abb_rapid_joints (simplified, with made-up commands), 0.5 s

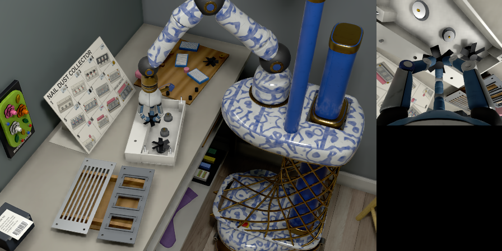R joints -23 39 4 107 -6 33 -80, 469 201 103, 2 0 -100, -37 93 -1, 15, tips 0 -16 145, 13 8 146, -14 7 146. Torso joints 581. Base. Camera -214 1438 1462, 28 -65 -71, -92 -38 -1
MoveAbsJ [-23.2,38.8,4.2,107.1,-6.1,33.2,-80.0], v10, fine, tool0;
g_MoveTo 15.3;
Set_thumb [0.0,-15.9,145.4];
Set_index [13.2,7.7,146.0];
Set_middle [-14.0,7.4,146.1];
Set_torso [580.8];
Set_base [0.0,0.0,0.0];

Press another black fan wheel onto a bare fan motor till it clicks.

MoveAbsJ [-24.8,36.3,2.7,117.4,-4.8,25.6,-74.0], v150, fine, tool0;
g_MoveTo 0.4;
Set_thumb [0.0,-0.9,137.4];
Set_index [-6.8,-4.4,133.0];
Set_middle [7.1,-4.6,132.1];
Set_base [0.0,0.1,0.0];
